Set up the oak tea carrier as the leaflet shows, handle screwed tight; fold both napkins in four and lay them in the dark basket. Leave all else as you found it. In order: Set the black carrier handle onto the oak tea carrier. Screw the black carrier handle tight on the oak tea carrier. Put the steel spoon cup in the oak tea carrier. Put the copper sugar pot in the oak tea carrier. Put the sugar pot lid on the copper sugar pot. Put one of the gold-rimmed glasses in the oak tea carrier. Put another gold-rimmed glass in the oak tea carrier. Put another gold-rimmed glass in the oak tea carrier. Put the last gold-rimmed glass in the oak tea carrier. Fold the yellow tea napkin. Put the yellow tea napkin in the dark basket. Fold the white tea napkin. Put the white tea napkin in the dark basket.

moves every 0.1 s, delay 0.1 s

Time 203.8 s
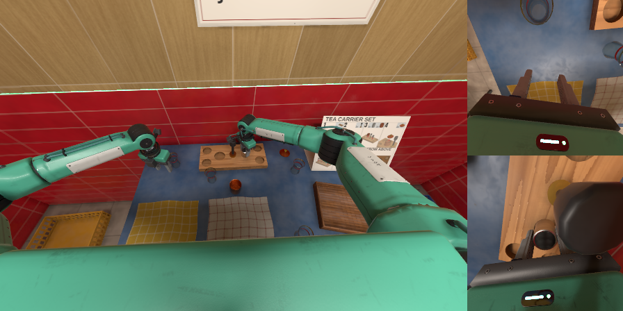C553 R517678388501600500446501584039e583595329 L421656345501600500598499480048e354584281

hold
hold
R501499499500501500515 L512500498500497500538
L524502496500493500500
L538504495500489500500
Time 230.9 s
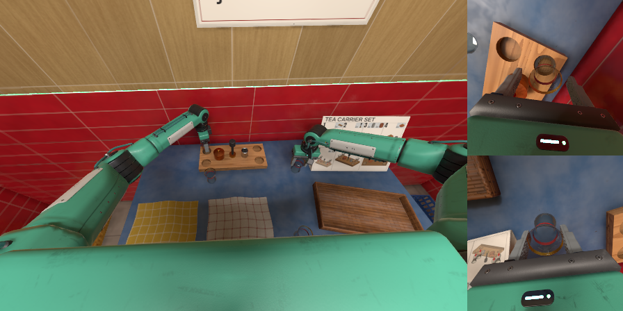C553 R583669365500600500400500509056e639577300 L459666394499600500467500594084e408605316

R465482522 L506473466500488499500
R458493528 L509489454499485499500
R456497530e461504536 L510498450499484500500
R456498529 L512503448499484500500
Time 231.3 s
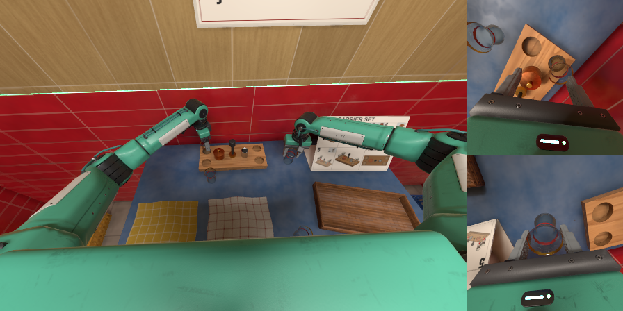C553 R569662375500600500400500509056e626577312 L463657380500600500450500587084e400609310

R457498529 L513505446500484500500e488519480
R457498529 L512505447500484500500
R456498529 L511504451499486499500
R457499528 L508506461499490499500
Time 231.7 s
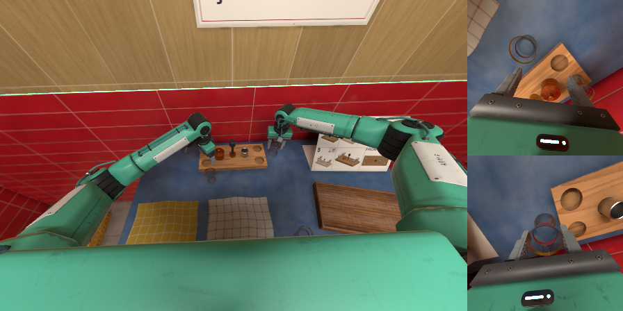C553 R550662388500600499400500509056e608580324 L468658359500600501432499573084e395617301

R460499527 L506510474499493500500
R470503521 L503510486
R482509512
R493510504501500500500 L501500497
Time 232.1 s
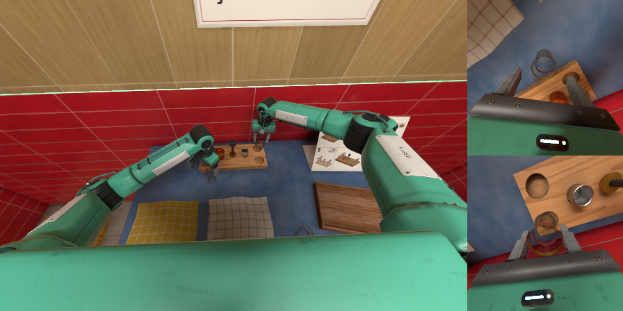C553 R536663399500600499400500509056e593582330 L471662349500600500426500567084e395621297

R499505500
hold
hold
hold
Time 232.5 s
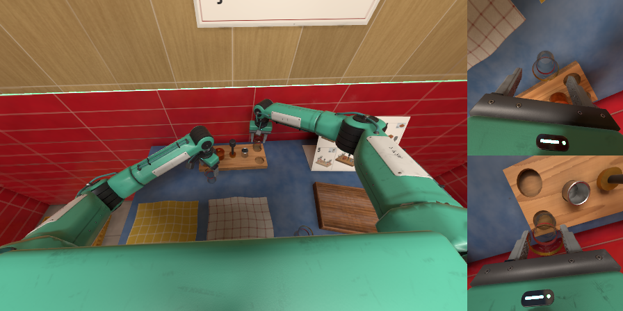C553 R535666399500600500400500509056e591583331 L471662349500600500426500567084e395621297

hold
hold
R501499499 L501500500
hold
hold
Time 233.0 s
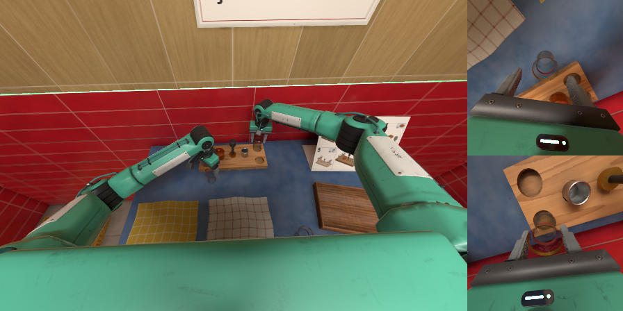C553 R535666399500600500400500509056e591583331 L471662350500600500426500567084e395621297

hold
R501499499
R502501499
R503503500
R503504500
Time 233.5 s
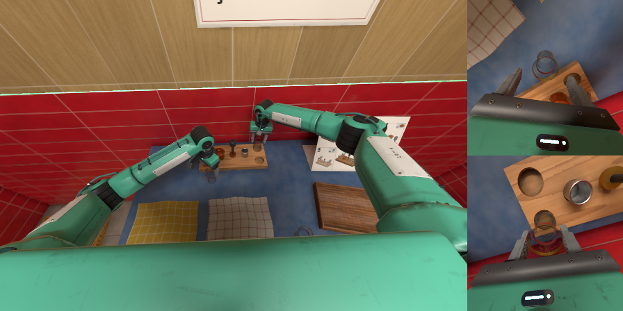C553 R536667400500600500400500509056e592584330 L471662350500600500426500567084e395621298

R501504500
R500504499
R500504499
R500504498
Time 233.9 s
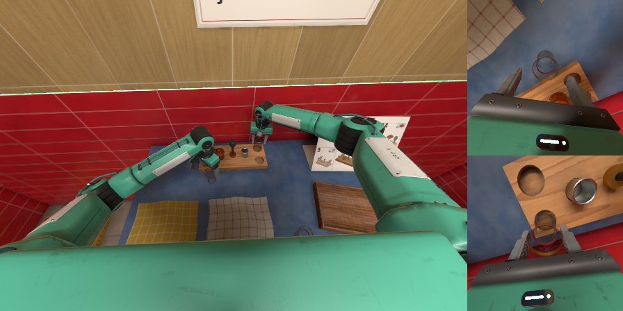C553 R536669400500600500400500509056e591585330 L471662350500600500426500567084e395621297

R500503498
R500503499
R500504499
R500504499
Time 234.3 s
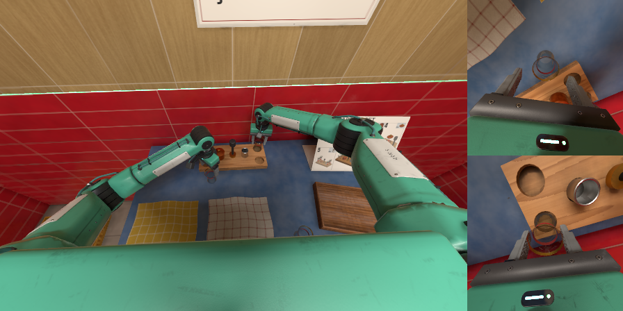C553 R536671400500600500400500509056e590586330 L471662350500600500426500567084e395621297

R500504499
R500504499
R500504498
R500504498
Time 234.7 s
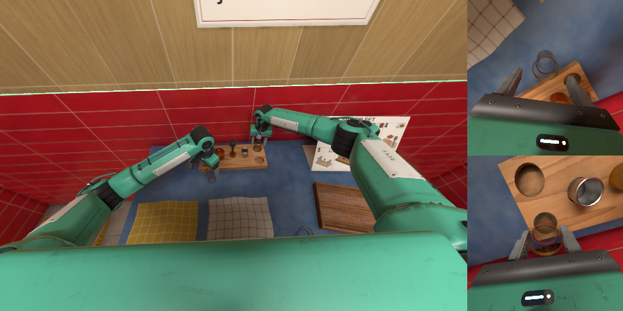C553 R536673400500600500400500509056e589587330 L471662350500600500426500567084e395621297

R500499498
hold
R500499499
hold
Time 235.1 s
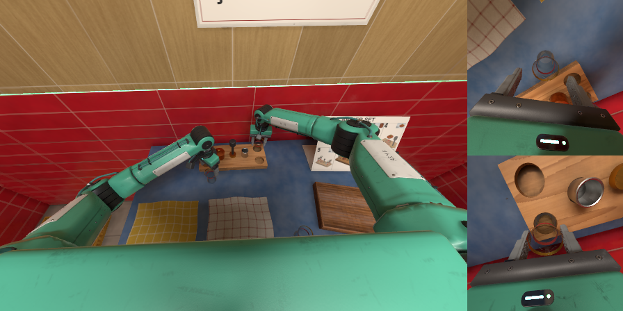C553 R536673400500600500400500509056e589587330 L471662350500600500426500567084e395621297

hold
hold
L499507499
L499517499
L499525498
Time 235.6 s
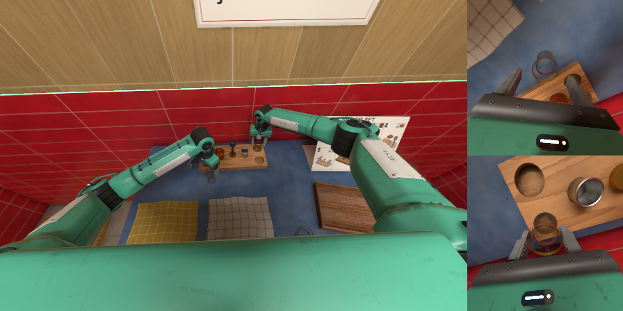C553 R536673400500600500400500509056e589587330 L471666350500600500426500567084e395622297

L499528499
L500525499
L500518499
L500509499
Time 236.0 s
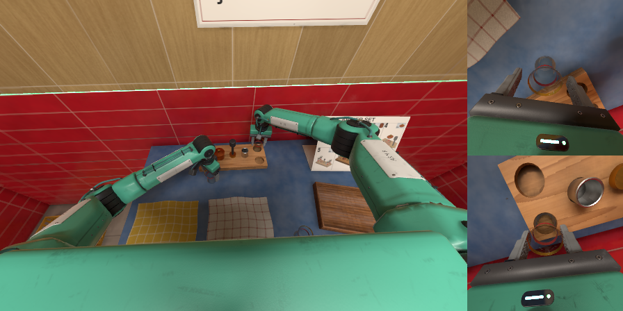C553 R536673400500600500400500509056e589587330 L471676349500600500426500567084e396625294

hold
hold
R500499498500500500517 L500499499500500500460
L500499499500500500460
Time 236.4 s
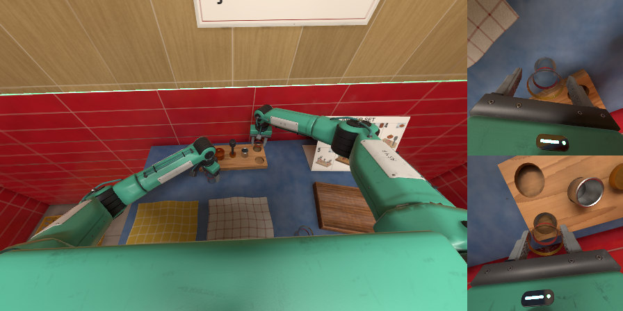C553 R536673400500600500400500509066e589587330 L471677349500600500426500567078e396625294

L500499499500500500460
L500499499501500500460
R500497499 L500497499501500500490
R500488499 L500490498500500500490
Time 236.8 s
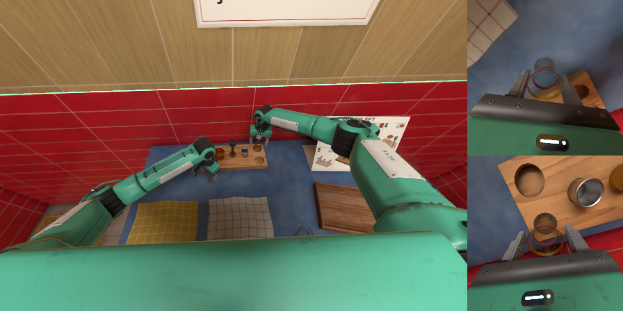C553 R536673400500600500400500509073e590587330 L471677349500600500426500567057e396625294

R502479497 L499481500500500500490
R510475485 L497471506
R519475472 L494466515
R527481461 L490473529
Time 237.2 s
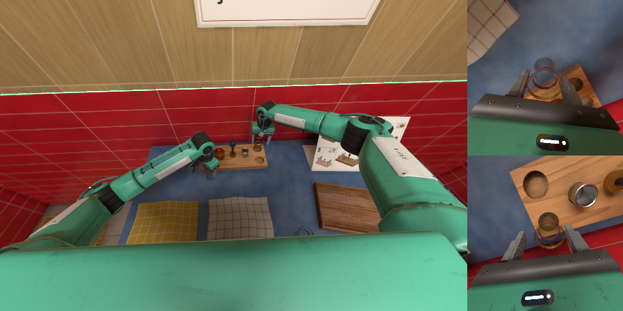C553 R540664394500600500400500509073e600581328 L469666353500600500426500567057e396621297

R532486456 L486487539500500500500
R533489454 L485495543
R532489454 L485500539
R532489453 L489506526
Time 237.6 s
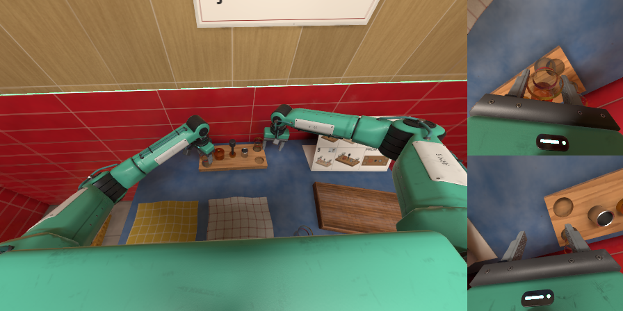C553 R553658376500600501400500509073e621577317 L463663370500600500426500567057e398616304

R531489453 L495510512
R530489455 L498507503
R528491458
R521498469
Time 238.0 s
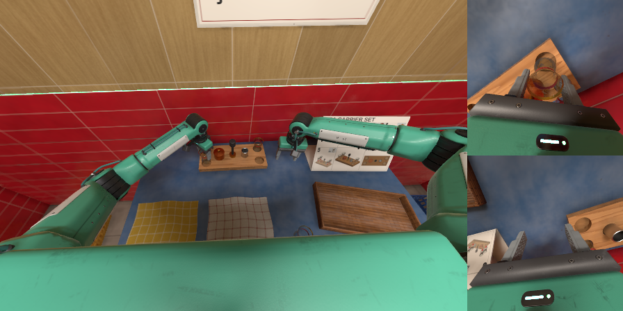C553 R566654358500600501400500509073e637573303 L462666374500600500426500567057e399616304

R512504481
R505504492
hold
R499499499
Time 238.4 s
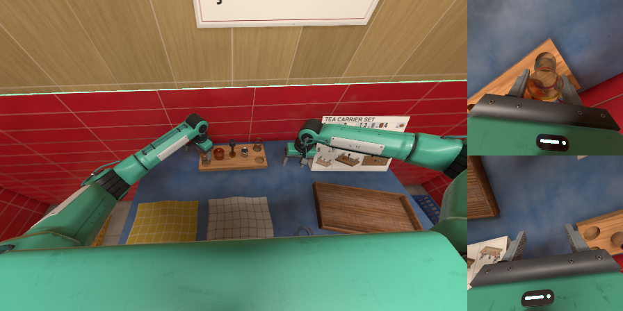C553 R570656353500600500400500509073e640573299 L462667374500600500426500567057e399616304

R499499498
hold
hold
hold
hold
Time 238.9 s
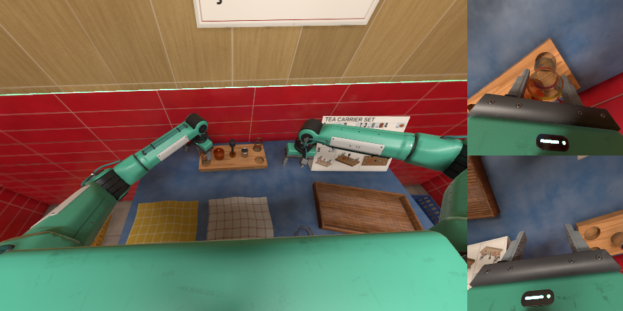C553 R570656353500600500400500509073e640573299 L462667374500600500426500567057e399616304

L499499499500500499500
hold
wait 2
L499500498
L498502498
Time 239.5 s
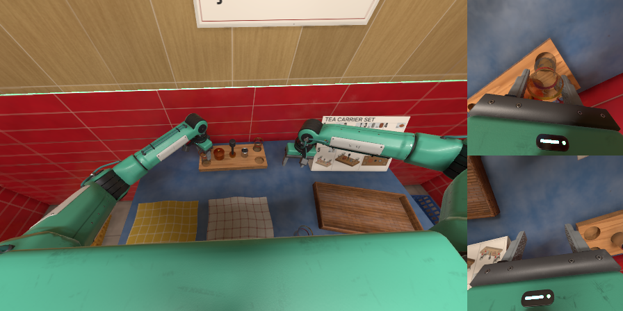C553 R570656353500600500400500509073e640573299 L462667374501600500426500567057e399616304

L498504498
L498504498
L498504498
L498505499
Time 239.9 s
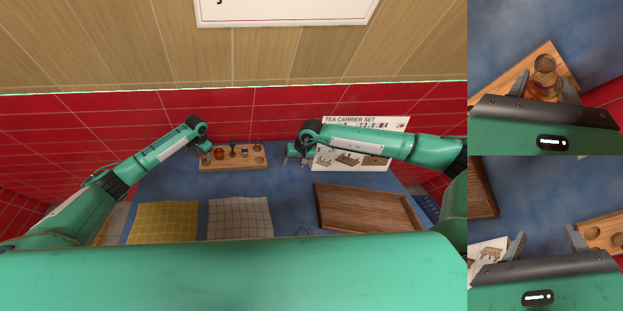C553 R570656353500600500400500509073e640573299 L461669373501600500426500567057e398617303

L499505499
L500505499
L500504499
L499504499
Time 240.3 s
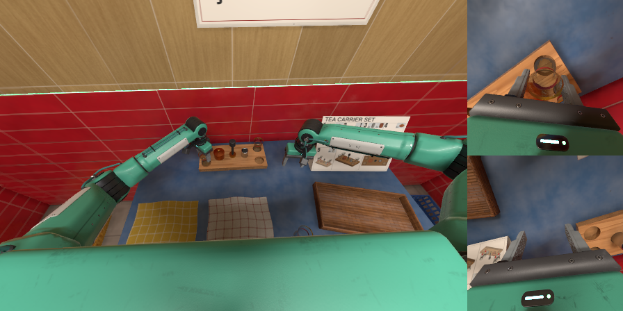C553 R570656353500600500400500509073e640573299 L461671373501600500426500567057e399618303

L499504499
L500504499
L500504499
L499505499
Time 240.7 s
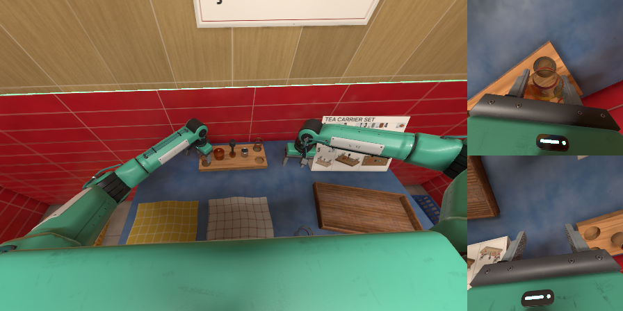C553 R570656353500600500400500509073e640573299 L461673373501600500426500567057e399618303

L499505499
L499499499
hold
hold
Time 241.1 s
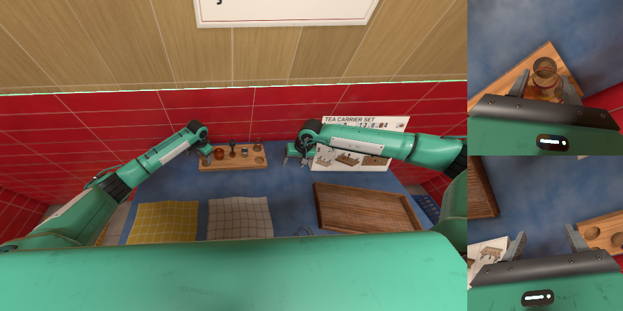C553 R569656353500600500400500509073e640573299 L461674374501600500426500567057e399618303

hold
hold
hold
L499499498500500500515
hold
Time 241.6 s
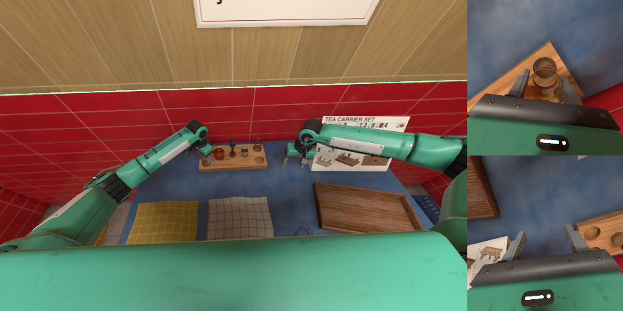C553 R569656353500600500400500509073e640573299 L461674373501600500426500567067e399618303

hold
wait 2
L499494499
L499487499
L499478499
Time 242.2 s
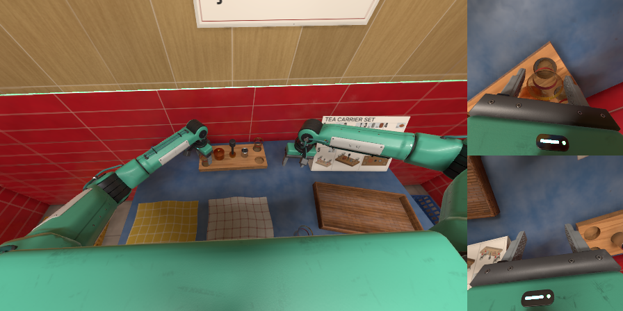C553 R570656353500600500400500509073e640573299 L461673373501600500426500567072e399618303

L500470499500500501500
L500471499
L500477498
L499486498
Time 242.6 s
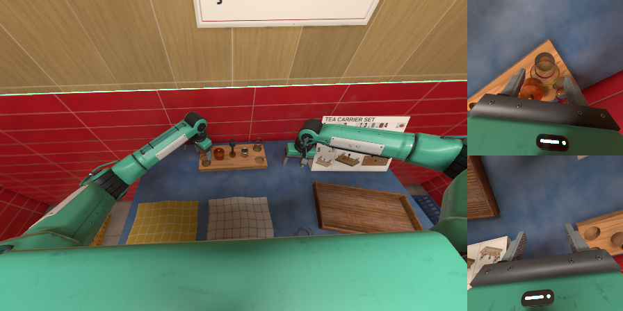C553 R570656353500600500400500509073e640573299 L461662373500600500426500567072e398615305

hold
hold
hold
hold
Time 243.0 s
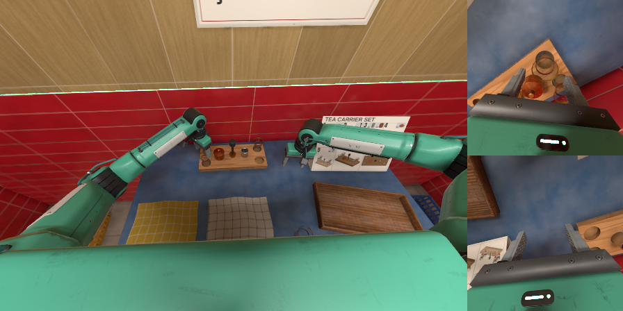C553 R570656353500600500400500509073e640573299 L461660373500600500426500567072e398614305

B499501500
L499499499 B494507500
B484517501
B473528501
B466536502
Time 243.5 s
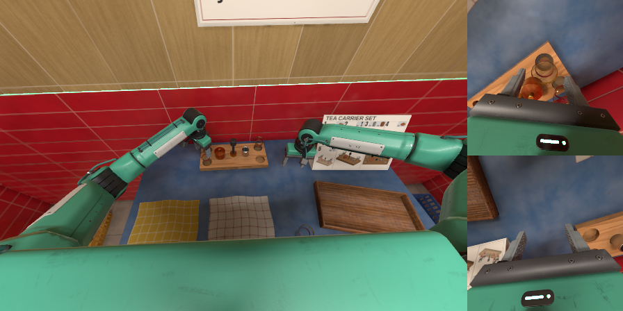C553 R568656352500600500400500509073e636573295 L460660372499600499426500567072e393614301

B461541502
B461541502
B463539502
B469533502
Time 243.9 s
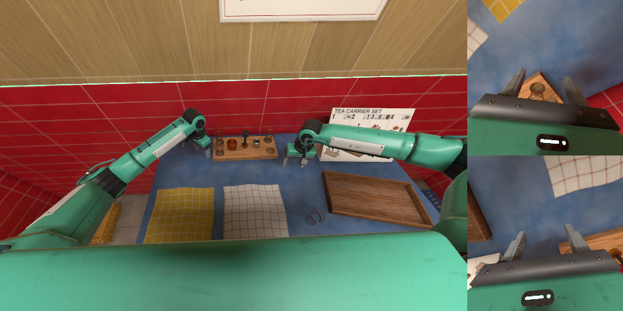C553 R570655353501600500400501509073e639573298 L461659374500600500426500567072e397614304

B477524501
B488513501
hold
hold
